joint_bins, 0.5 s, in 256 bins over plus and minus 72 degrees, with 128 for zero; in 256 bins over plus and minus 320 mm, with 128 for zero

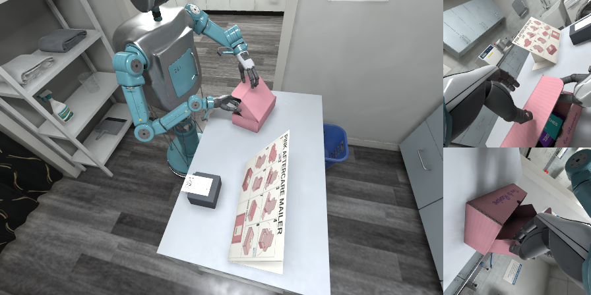R joints 13 26 -40 124 0 -33 -58, 484 -50 118, 98 -1 -20, 1 100 0, 0, tips 15 39 123, 20 52 125, 4 54 123. L joints 55 21 -42 123 33 -90 32, 487 40 211, 21 -13 -97, -83 49 -25, 65, tips 15 -7 124, 21 -87 125, 4 -87 125. Torso joints 332. Base. Camera 812 -730 833, -34 49 -81, 88 48 -8

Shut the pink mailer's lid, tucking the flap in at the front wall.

126 132 128 136 131 123 129 46 128 123 128 128 134 128 128 133 128 125 129 127 128 126 131 128 172 128 128 128 128 128 128 128 128 128 128 128 128 128
